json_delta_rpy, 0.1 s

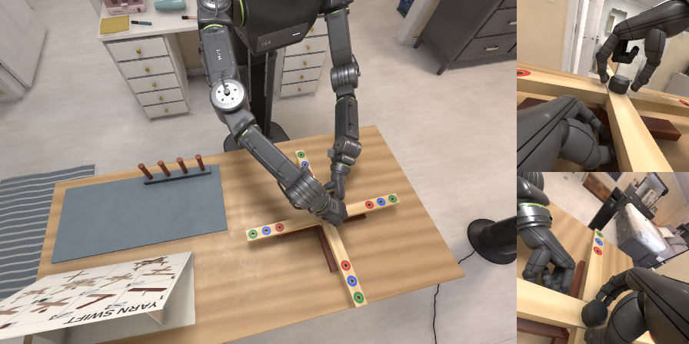R 690 -151 95, 0 0 -100, 56 83 0, 37, tips 12 14 104, 20 64 106, 5 64 105, -8 34 55, -18 33 49. L 632 -123 30, 1 -82 -57, -100 -1 0, 5, tips 13 -27 105, 13 -52 105, 5 -37 62, -8 -34 55, -18 -33 50. Base. Camera 798 -442 767, -43 23 -88, 45 89 1

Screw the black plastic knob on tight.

{"right": {"position": {"x": -0.2, "y": 0.1, "z": -0.4}, "rotation": {"roll": 0.2, "pitch": -0.1, "yaw": 0.7}, "grip": 0.38, "thumb": {"thumb_x": 0.8, "thumb_y": 3.9, "thumb_z": 1.0}, "index": {"index_x": 0.0, "index_y": -4.0, "index_z": 0.0}, "middle": {"middle_x": 0.1, "middle_y": -4.1, "middle_z": 0.0}}, "left": {"grip": 0.09}}
